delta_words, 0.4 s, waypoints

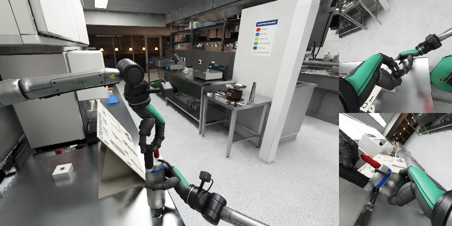R -70 417 424, -100 3 3, 3 0 100, 50, tips 15 10 124, 21 75 125, 4 75 125, -12 78 121, -27 89 109. L -65 274 391, -21 93 -31, -55 -37 -74, 25, tips 16 -27 124, 24 -66 125, 6 -66 124, -10 -43 56, -22 -42 51. Base. Camera 532, 0 39 92, 100 1 0

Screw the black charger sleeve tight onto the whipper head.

R right 0 tipaway 0 close 15t500515499i500493499m500494498r500497499l500501500 L left 2 down 1 away 1 ccw 38 open 8t500504500i500496500m500496500r500500500l501501500 B500500500
